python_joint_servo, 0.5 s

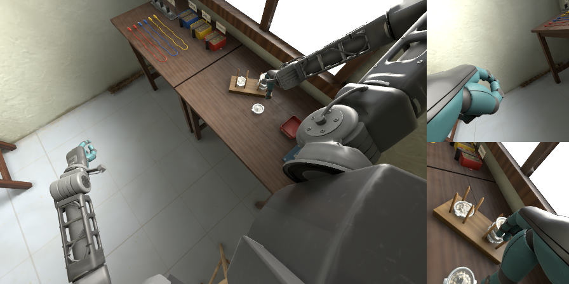R joints 35 125 -91 129 22 -40 125, 200 -628 148, 0 0 -100, 40 -91 0, 75, tips 14 2 124, 21 92 125, 4 92 125, -13 112 120. L joints 46 13 -49 65 30 -37 19, 719 22 126, 25 -21 -95, -88 35 -31, 0, tips 33 -78 95, 29 -110 122, 6 -40 64, -10 -38 59. Torso joints 409. Base. Camera 186 -49 767, 17 -32 -93, -88 -47 0
right.servo_j([0.603, 2.190, -1.585, 2.252, 0.377, -0.699, 2.174])
right.gripper.move(0.075)
right.move_thumb(0.014, 0.002, 0.124)
right.move_index(0.021, 0.092, 0.125)
right.move_middle(0.004, 0.092, 0.125)
right.move_ring(-0.013, 0.112, 0.120)
left.servo_j([0.800, 0.225, -0.861, 1.127, 0.523, -0.642, 0.339])
left.gripper.move(0.000)
left.move_thumb(0.033, -0.078, 0.095)
left.move_index(0.029, -0.110, 0.122)
left.move_middle(0.006, -0.040, 0.064)
left.move_ring(-0.010, -0.038, 0.059)
torso.move(0.409)
base.move(0.000, 0.000, 0.000)

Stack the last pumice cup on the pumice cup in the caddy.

right.servo_j([0.775, 2.037, -1.924, 2.132, -0.224, -0.540, 2.283])
right.move_middle(0.004, 0.091, 0.125)
left.servo_j([0.800, 0.225, -0.861, 1.126, 0.522, -0.641, 0.340])
left.move_thumb(0.032, -0.079, 0.095)
left.move_index(0.029, -0.109, 0.122)
